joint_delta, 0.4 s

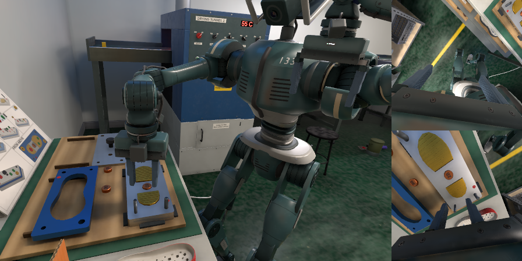R joints 78 14 -76 74 -104 97 13, 530 -47 109, 0 1 -100, -70 72 0, 43. L joints 122 56 -69 136 -42 106 -89, 215 193 334, 0 0 -100, 0 -100 0, 110. Torso joints 387. Base. Camera 772 347 444, -66 -63 -40, -71 70 6

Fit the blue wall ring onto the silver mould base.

R493519523467483507815500 B500500500
